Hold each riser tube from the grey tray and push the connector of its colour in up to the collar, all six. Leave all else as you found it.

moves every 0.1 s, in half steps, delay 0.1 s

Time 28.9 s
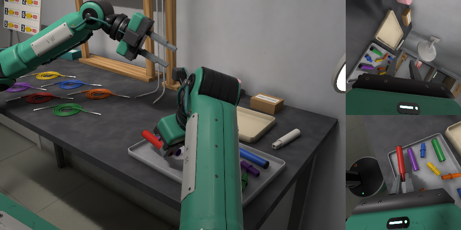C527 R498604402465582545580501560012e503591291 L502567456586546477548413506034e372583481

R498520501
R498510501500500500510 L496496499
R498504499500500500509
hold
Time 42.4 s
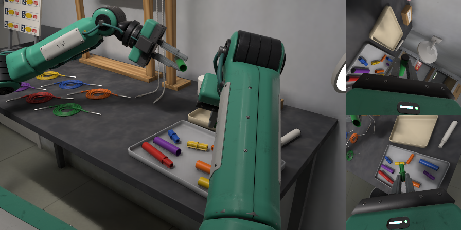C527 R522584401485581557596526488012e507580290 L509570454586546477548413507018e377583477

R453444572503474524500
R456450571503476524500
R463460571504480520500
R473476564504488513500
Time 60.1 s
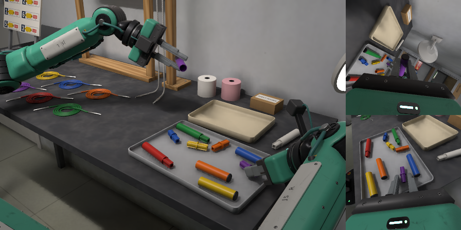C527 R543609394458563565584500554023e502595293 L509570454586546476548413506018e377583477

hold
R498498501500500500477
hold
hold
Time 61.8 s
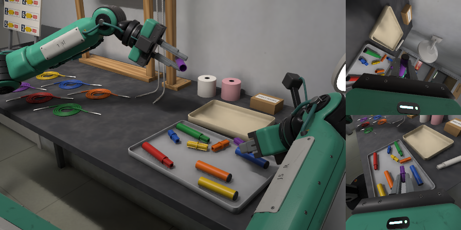C527 R537596398458562567588509546012e504591293 L509570454586546476548413506018e377583477

R439440549493520525500e507504529
R438442550493520525500
R438444550492520523500
R438442550492522523500
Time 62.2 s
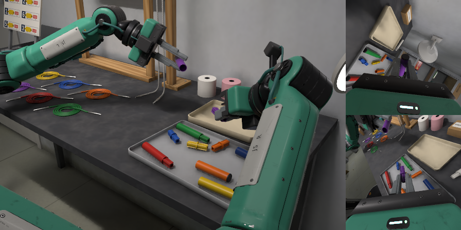C527 R525583409458559569591528531012e506591298 L509570454586546476548413507018e377583477

R440444551492520523500
R447452555492518521500
R456464557493516519500
R472478552497510511500
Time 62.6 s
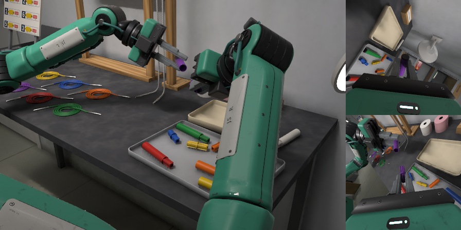C527 R513572420459557571588544515012e508589306 L509570454586546476548413506018e377583477

R486492544
R493498533
R494498523
R495496512
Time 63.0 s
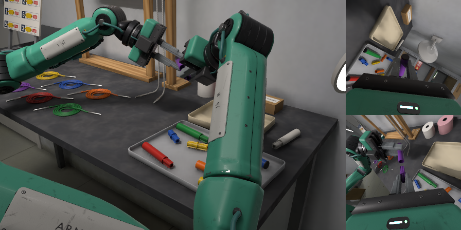C527 R509570430459556572587549511012e509589315 L509570454586546476548413507018e377583477

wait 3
R498498499
hold
hold
R497496503500502500500
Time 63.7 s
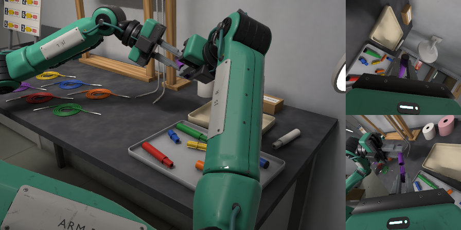C527 R509570431460556572587549511012e510589317 L509570454586546476548413506018e377583477

R497496505
R496496507
R497498509
R496498514
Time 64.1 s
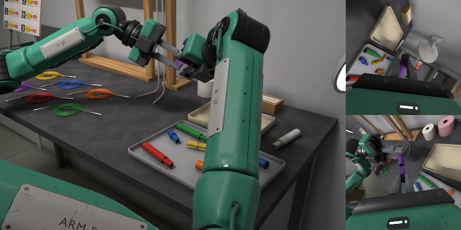C527 R509569433460556573587549510012e510589318 L509570454586546476548413506018e377583477

R496498514
R497496509
R497498503
hold
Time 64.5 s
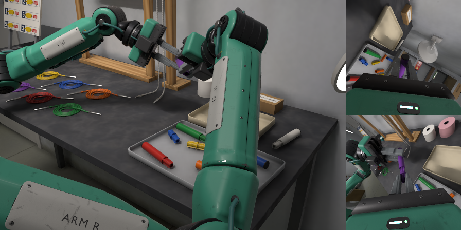C527 R508569435460556573587549510012e510589320 L509570454586546476548413507018e377583477

hold
R495498512
R495498524
R493498531e497506538
R493498533
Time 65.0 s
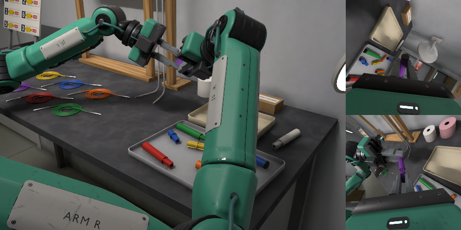C527 R508569437460556573587549510012e510589322 L509570454586546476548413507018e377583477

R493498531
R492498529
hold
hold
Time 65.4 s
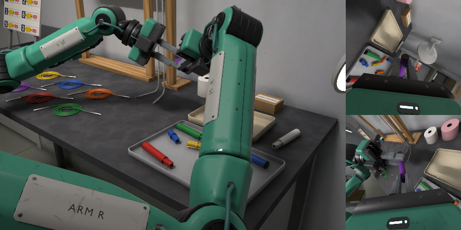C527 R508570442460557572587549510012e509589328 L509571456586546478548413507018e377583478

R496498501
R497498490 L500496479498504501500
R497498484 L499496484
R499498482
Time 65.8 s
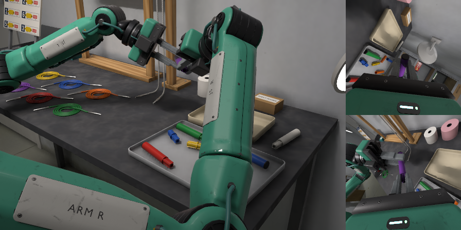C527 R508569441460556572587549510012e510589326 L509570455586546477549413507018e377583477

R499500488
hold
hold
R498498494
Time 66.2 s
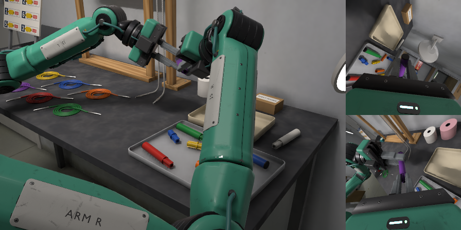C527 R508570439460555573587549510012e509590324 L509570453585546476549413506018e378583477

L495496506
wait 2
R498498501
R497498505 L496496507499498498516
hold
L496498501500500500500
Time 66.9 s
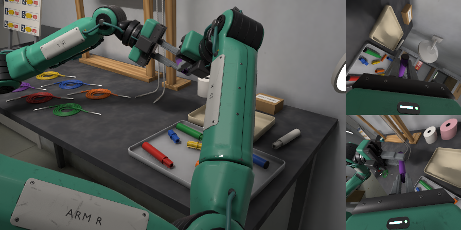C527 R508570440460556573587549510012e509590325 L509570454586546476548413507030e377583477

hold
R498498494 L494496500
R501502466501498498500 L480490504
R502506437503494495500 L464482506
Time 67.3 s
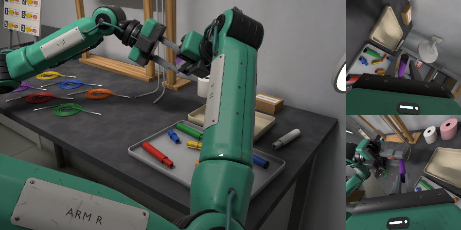C527 R508570439460556573587549510012e509590324 L509570454586546476549413507034e377583477

R503518426505486490500 L461480507502500499500
R501532433509476483500 L468482505
R498544444510470478500 L483490505
R495548449510470478500
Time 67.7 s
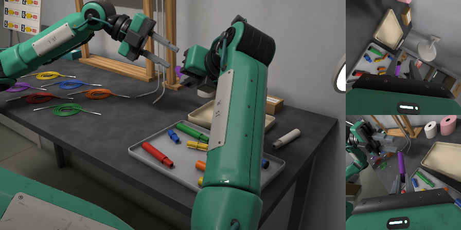C527 R509574425457556571589541521012e508591311 L502567455586546476548413506034e372583481

R492550452510472478500
R492550452510472478500 L496498499
R491550455510470478500 L496498499
R491550457510470478500
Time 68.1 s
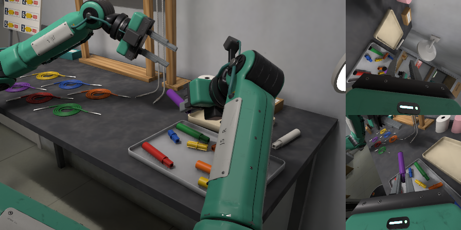C527 R508585415452558566587524543012e505594301 L502567455586546476548413506034e372583481

R493554461510472478500
R494558466511472480500
R496560480509474483500
R500560492506480486500
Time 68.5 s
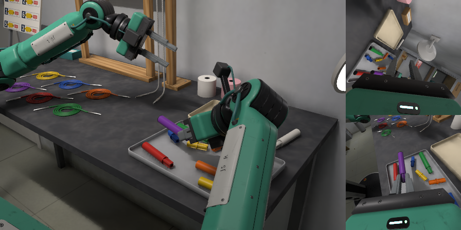C527 R507597406447560560578507562012e501597294 L502567455586546476548413506034e372583481

R499548498503490491500
R498534501
R498520501499500498500e493514506
R498512501500500500510
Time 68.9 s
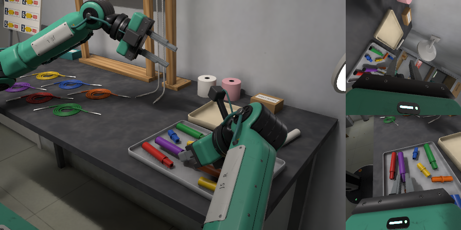C527 R507608405446562557572500569012e499600293 L502567456586546476549413506034e372583481

R498504499500500500509
hold
hold
hold
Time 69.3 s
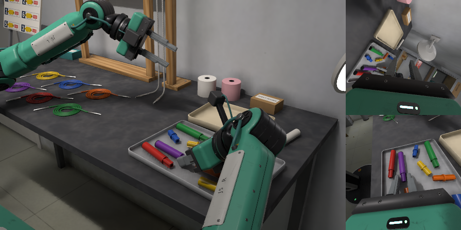C527 R507610405446562557572500569021e498601293 L502567456586546476548413506034e372583481

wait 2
R498480501
R497462503500502500500
R492446523498514499500
R485442548498526499503
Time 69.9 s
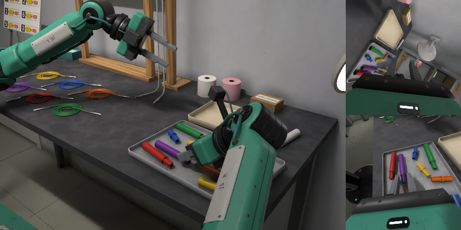C527 R507606405446562557572500569021e499600294 L502567456586546476548413506034e372583481

R478462573498534499500
R475490586499538498500
R478512580500536500500
R482522559500530500500
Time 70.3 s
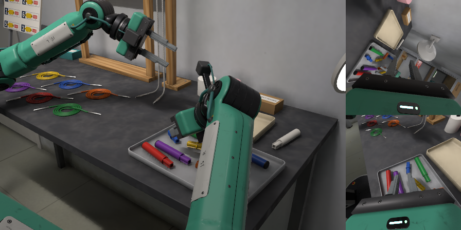C527 R504599420461564566586500550024e501600301 L502567456586546476548413506034e372583481

R489518533500518500500
hold
hold
hold
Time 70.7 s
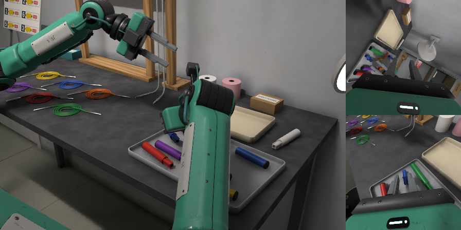C527 R501602428471564571593500538024e500603305 L502567455586546476548413506034e372583481

hold
R501510502499500498500e496510507
R502522506e492516509
R501530504
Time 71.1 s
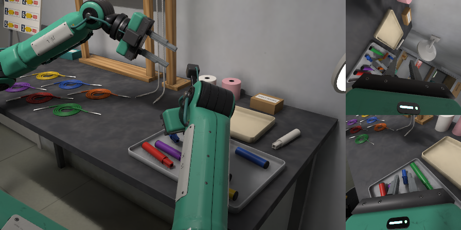C527 R502604428471564571593500538024e500604305 L502567456586546476548413506034e372583481

R500530500
R498522499
R498510501
R498502501
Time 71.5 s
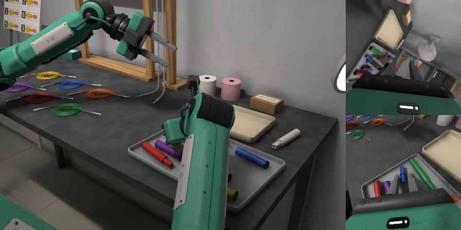C527 R502610428471564571593500538024e498606304 L502567456586546476548413506034e372583481

hold
R498498499500500500476
hold
hold
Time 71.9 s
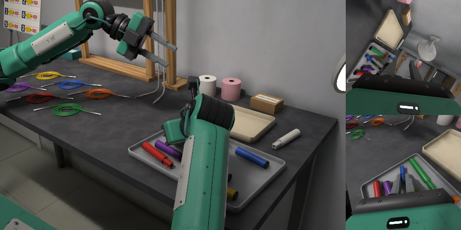C527 R502610428471564571593500538012e498606304 L502567456586546476548413506034e372583481

hold
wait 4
R498484501
R496464501
R499442511497504509500
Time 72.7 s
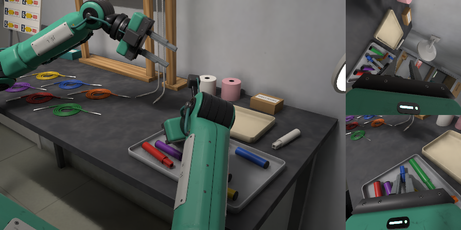C527 R502608429471564571593500538012e499606305 L502567456586546476549413506034e372583481

R502426520495510518500
R506418527493514525500
R508416529492514529500
R509418531493514531500
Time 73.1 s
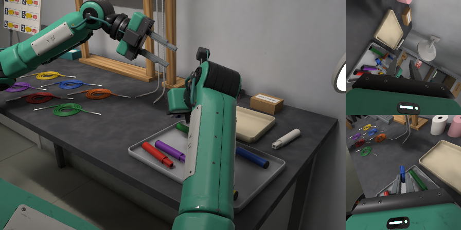C527 R504593433467563570594515530012e503602313 L502567456586546476548413506034e372583481

R509418531494514529500
R508420535494516529500e513476567
R506426540492516529500e510476570
R501446546493512525500e505480567
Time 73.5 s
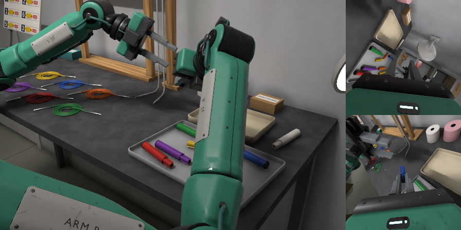C527 R506576441462559571591538518012e507596325 L502567455586546476548413506034e372583481

R497466547496510520500
R496482530
R497492511
hold
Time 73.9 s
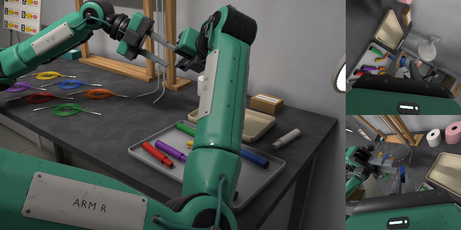C527 R506570449459556572587549511012e507593337 L502567456586546476548413506034e372583481

hold
R498498499
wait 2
L512506497
L527512492499500498500
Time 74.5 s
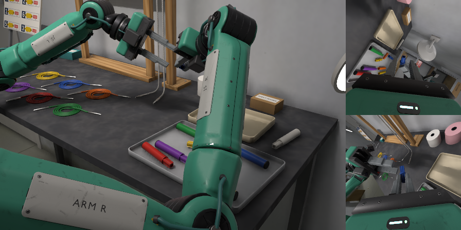C527 R506570448459556572587549511012e507593337 L502567456586546476548413506034e372583481

L530514489
L524512491
L513508496
L505502496
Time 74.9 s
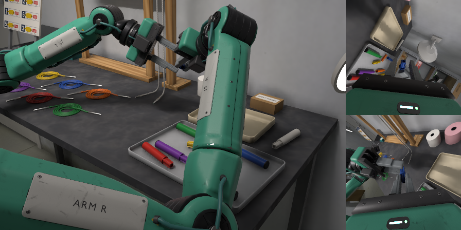C527 R506570448459556572587549511012e507593336 L508570454586545476548412506034e376583478

hold
hold
L498498501500500500466
hold
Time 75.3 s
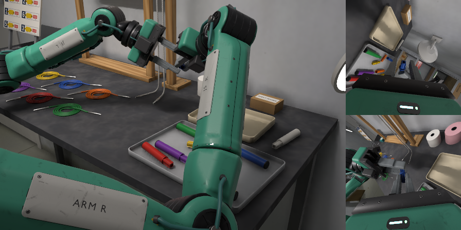C527 R506570448459556572587549511012e507593337 L509571454586545476548412506034e377583477

hold
hold
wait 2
R498498501500500500514
hold
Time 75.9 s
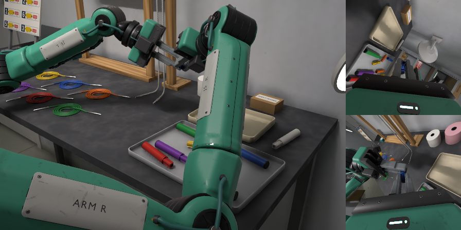C527 R506570448459556572587549511012e507593336 L509571454586545476548413506012e377583477

hold
hold
R506492484
R523484458501496496500
